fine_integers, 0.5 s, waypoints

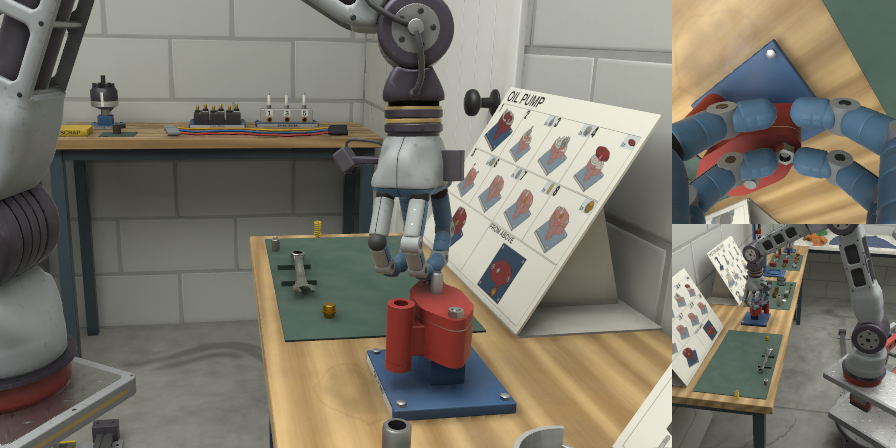R 449 -491 96, -9 -8 -99, 100 0 -9, 8, tips 18 -12 131, 18 12 131, -18 13 131, -18 -12 131. Camera -215 -723 343, 87 42 -26, 44 -90 2
44876,-49111,9635,-22090,-22082,1896,752,1807,-1156,13112,1842,1196,13083,-1842,1326,13108,-1842,-1232,13100

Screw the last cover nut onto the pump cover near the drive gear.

44773,-49169,9648,-20942,-23041,1870,0,1806,-537,13096,1842,422,13082,-1842,978,13023,-1842,-912,13023
